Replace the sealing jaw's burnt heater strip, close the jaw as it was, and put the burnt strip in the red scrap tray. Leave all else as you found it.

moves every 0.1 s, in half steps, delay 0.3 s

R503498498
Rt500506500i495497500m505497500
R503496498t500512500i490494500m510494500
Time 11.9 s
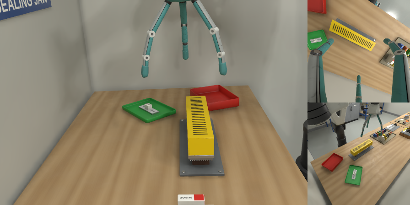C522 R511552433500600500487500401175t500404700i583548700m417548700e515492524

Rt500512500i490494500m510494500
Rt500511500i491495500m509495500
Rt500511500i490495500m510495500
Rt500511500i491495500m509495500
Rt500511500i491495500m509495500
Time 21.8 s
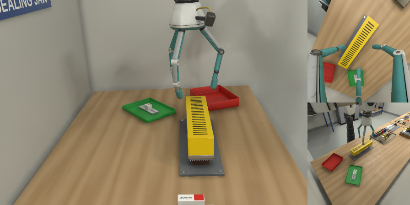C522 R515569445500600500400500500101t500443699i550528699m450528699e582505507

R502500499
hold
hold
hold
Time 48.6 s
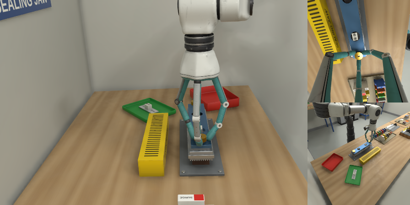C522 R517591417500600500578500437022t500482699i515509699m484509699e568508493

R503498498500346500500e500488500
R503496498501346502500
R503496498501372502500
R503498498500418500500
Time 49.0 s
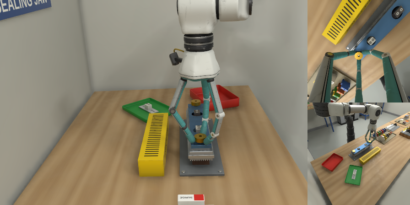C522 R517590417500600499598500521022t500482699i516508699m485509699e568506493

hold
hold
hold
hold
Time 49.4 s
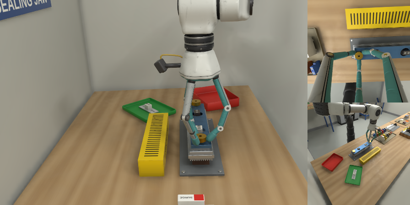C522 R517590417500600500557500582022t500483699i516509699m486510699e567505493

R502496499501510502500t500508498i490494497m510495497
R502496499501526502500t500503499i496498499m503498499
R502498499500566500500t500499500i501500500m499500500
R502498499500606500500t500499500i501501500m499501500e502506503
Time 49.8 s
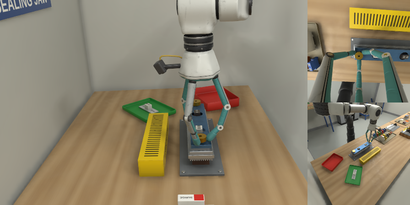C522 R517590417500600500553500585022t500483699i516509699m486510699e567505493

R502498499500636500500t500498500i501502500m498501500
R502498499500648500500t500498500i501502500m498501500
R503496498500652500500t500497500i503502500m497501500e502506503
R503498498500652500500
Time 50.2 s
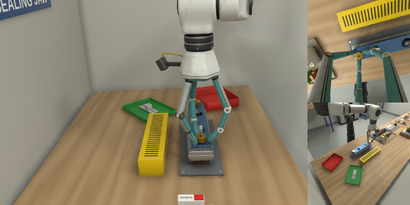C522 R517590417500600500582500557026t500480699i518509700m484511699e568506493

R500498497500652500500t500498500m498500500
R500498497500652500500m498500500
R500498497500652500500
R502496499502652499500m499500500e503510500
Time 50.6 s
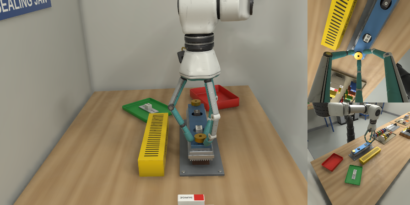C522 R517590417500600500597500474032t500477699i520511700m481512699e568507493

R502498496500652500500i500501500
R503498498500652500500
R503500498500652500500e504512502
R502498499500654500500
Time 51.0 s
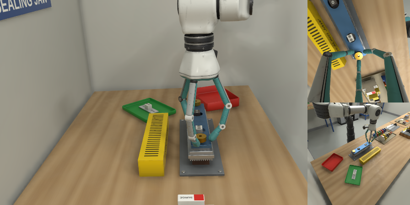C522 R517590417500600500552500415034t500477699i521511700m480512699e568509493

R500498497500654500500
R500498497500652500500
R500496497500652500500e503512500
R502498499500652500500
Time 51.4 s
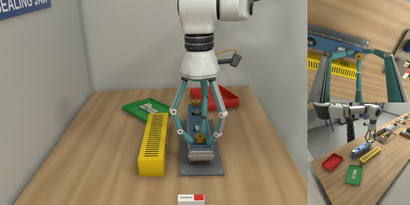C522 R517590417500600500457500410034t500477699i521512700m480512699e568511493

R503498498500652500500
R503498498500652500500e504514502
R502496499500652500500
R502498499500652500500
